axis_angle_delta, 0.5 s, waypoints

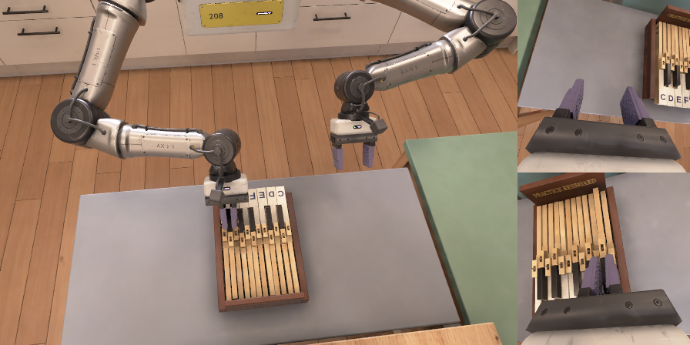R 576 -81 85, 73 -1 -68, -1 -100 0, 10. L 481 222 135, 74 -2 -67, -2 -100 1, 60. Camera 867 -72 871, -46 8 -88, 12 99 3

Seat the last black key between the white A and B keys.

right position: 0.0 0.0 -1.1; rotation: -0.12 -0.99 -0.03 0.1; gripper: 0.0
left position: 0.0 0.0 0.0; rotation: 0.87 0.45 0.22 0.1
